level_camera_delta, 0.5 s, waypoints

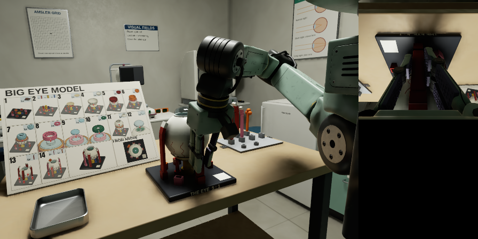R 45 203 506, -13 94 30, -91 0 -42, 21. Base. Camera 282, -1 20 98, 100 4 0

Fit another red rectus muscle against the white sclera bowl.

R500500500500500499510 B500500500
